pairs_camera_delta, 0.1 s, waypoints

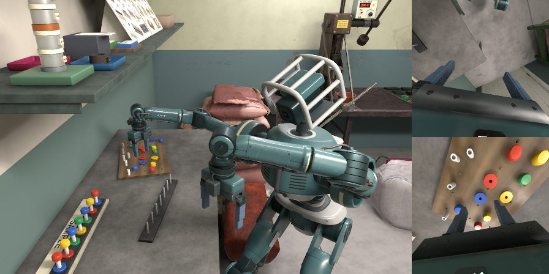R -312 72 1532, 1 91 41, 57 -34 75, 60. L 42 203 841, 0 92 40, 70 28 -66, 110. Base. Camera 752, 0 -92 -40

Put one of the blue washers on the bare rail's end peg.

R: position x=+0 y=+9 z=+3 rotation rx=-0.2 ry=-0.1 rz=+0.2 grip=-15 | L: position x=+0 y=+0 z=+0 | base forward=+1 left=+0 turn_left=+0.0
